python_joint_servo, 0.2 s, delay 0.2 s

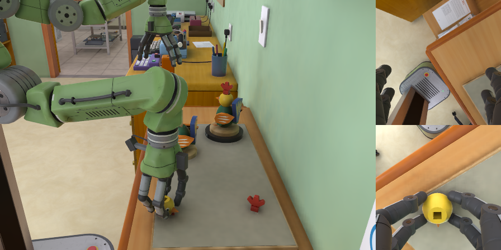R joints 19 -26 49 79 135 127 65, 392 -307 35, 0 0 -100, 63 78 0, 27, tips 19 -22 147, 18 20 147, -18 21 146, -18 -24 146. L joints 15 -31 93 51 120 148 -117, 442 293 194, 0 0 -100, 74 -67 0, 126, tips 18 74 147, 18 -74 147, -18 -74 147, -18 74 147. Torso joints 728. Base. Camera 341 -873 492, 16 89 -43, 99 -17 1
right.servo_j([0.338, -0.461, 0.859, 1.370, 2.357, 2.211, 1.126])
right.gripper.move(0.027)
right.move_thumb(0.019, -0.022, 0.147)
right.move_index(0.018, 0.020, 0.147)
right.move_middle(-0.018, 0.021, 0.146)
right.move_ring(-0.018, -0.024, 0.146)
left.servo_j([0.259, -0.549, 1.622, 0.891, 2.096, 2.577, -2.039])
left.gripper.move(0.126)
left.move_thumb(0.018, 0.074, 0.147)
left.move_index(0.018, -0.074, 0.147)
left.move_middle(-0.018, -0.074, 0.147)
left.move_ring(-0.018, 0.074, 0.147)
torso.move(0.728)
base.move(0.000, 0.000, 0.000)

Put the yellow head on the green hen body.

right.gripper.move(0.007)
right.move_thumb(0.019, -0.010, 0.143)
right.move_index(0.018, 0.003, 0.140)
right.move_middle(-0.018, 0.004, 0.140)
right.move_ring(-0.018, -0.006, 0.141)
